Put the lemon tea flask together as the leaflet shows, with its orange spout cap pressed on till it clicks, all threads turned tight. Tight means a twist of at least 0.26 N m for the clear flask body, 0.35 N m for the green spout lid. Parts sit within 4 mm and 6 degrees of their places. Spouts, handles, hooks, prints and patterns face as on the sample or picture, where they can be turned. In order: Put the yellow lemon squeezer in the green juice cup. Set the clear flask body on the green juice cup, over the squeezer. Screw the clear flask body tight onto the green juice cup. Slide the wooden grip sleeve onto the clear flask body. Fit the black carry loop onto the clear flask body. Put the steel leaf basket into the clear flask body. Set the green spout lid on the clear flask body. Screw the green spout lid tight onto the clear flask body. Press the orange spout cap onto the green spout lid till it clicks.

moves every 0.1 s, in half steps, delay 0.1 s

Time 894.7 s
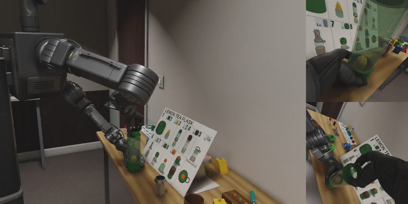C514 R479598512502600501555498583040t512512604i520565605m505565605r491536547l482535543e489529425 L479640513511558420401500486056t513495605i520427605m505426605r492464547l481464543e397568564

R498498499500500500500t500499500m500501500
R497496497500490500500t500499500i500502500m500502500
R497494497500472502500t500499500i500502500m500502499
R497496497500442502500t500497500i500504500m500503500
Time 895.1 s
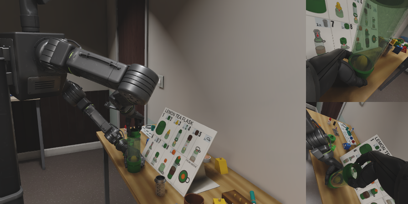C514 R478598512502600501553499585045t512510604i520567605m505568606r491536547l482535543e488528424 L479640513512558420401500486056t513495605i520427605m505426605r492464547l481464543e397568564

R497496497500414500500t500492500i500509500m500509500r500499503l501498502
R496496499500400500500i500511500m500509500l500499502e505456497
R498496500502398500500i500509500r500498506l500498505
R501496504501400498500i500502500m500502500r500500504l500499504
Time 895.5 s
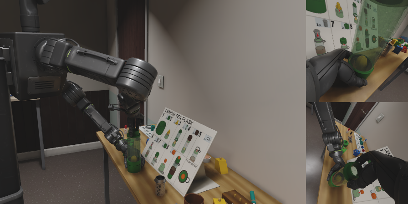C514 R478598511500600500498500600063t512502604i520579605m505577605r491535550l482534545e489522422 L479640513512558420401500485056t513495605i519427605m505426605r492464547l481464543e397568564

R503496503501402498500i500498500m500499500r500500503l500500502
R499496502500398498500i500497500r500500502l501500501
R497496503500388500500t500501500i500498500l501500501
R492496502500380500500r500500502e526512576
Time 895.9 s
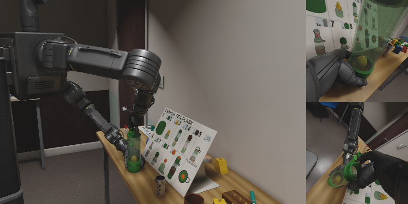C514 R479598512502600500448501585063t512502604i520577605m505576605r491534553l482533548e492519429 L479640513512558420401500485056t513495605i519427605m505426605r492464547l481464543e397568564

R493496504500372502500l500500502e528512590
R492496502500370500500r500500501e526508601
R494496501500368500500e522502610
R494498499498376499500e517494613 Lt501469495
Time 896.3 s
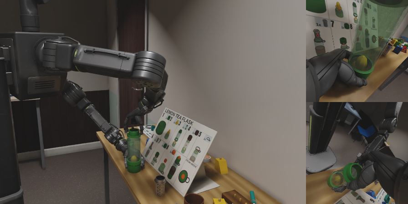C514 R479597512501600502404500526061t512502604i520577605m505576605r491534555l482533550e497521444 L479640513512558420401500485056t513495605i519427605m505426605r492464547l481464543e397569564

R496500499498390499500e511476608
R496502499498416499500e506470593
R498502499498450499500
hold
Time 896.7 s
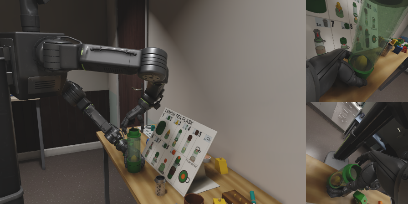C514 R478598512500600502406500465061t512502604i520577605m505576605r491534555l482533550e498516460 L479640513512558420401500485056t512495605i519427605m505426605r492464547l481464543e397568563

hold
R498498499
hold
Rt500505500i500496500m500496500
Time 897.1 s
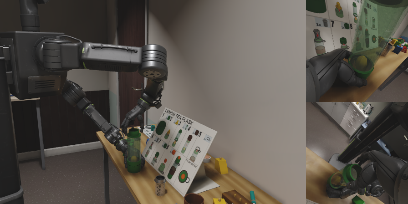C514 R479598512500600501408500461061t512502604i520577605m505576605r491534555l482533550e498516461 L479640513512558420401500485056t512495605i519427605m505426605r492464547l481464543e397568563

R497498503t500506500i500495500m500495500
R497498505m500495500
Rt500505500i500495500m500495500
Rt500505500i500495500m500495500
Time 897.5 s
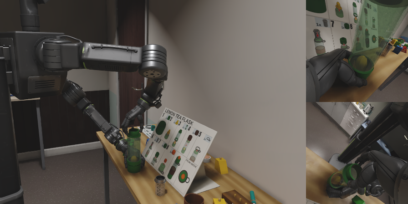C514 R479598513500600501408501461050t512508604i520571605m505571605r491534555l482533550e498516461 L479640513512558420401500485056t512495605i519427605m505426605r492464547l481464543e397568563

Rt500505500i500495500m500495500
Rt501500500i500495500m500495500
Rt500499500i500495500m500495500
Rt500503500i500499500m500499500
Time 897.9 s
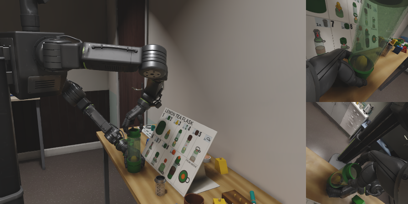C514 R479598513500600501408501461044t512509604i520566606m505565606r491534555l482533550e498516461 L479640513512558420401500485056t512495605i519427605m505426605r492464547l481464543e397568563

Rt501517498i499495499m500495498r500500499l501500498
Rt502528494i499490498m500490497r500500498
Rt503531492i498486497m500486495
Ri498485497r500500498l501500498
Rt503530492i498483497m500483495r500500498
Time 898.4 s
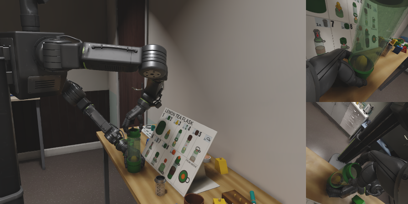C514 R479598513500600501408501461040t512513604i520566605m505566605r491534553l482533548e498516461 L479640513512558420401500486056t512495605i519427605m505426605r492464547l481464543e397568563

R498498499500512500500r500500498l500500498
R498498499500538500500m500484496r500500498l500500498
R498498499500570500500e501498451
R496500499502596501500t504531491i498485497r500500498l500500498
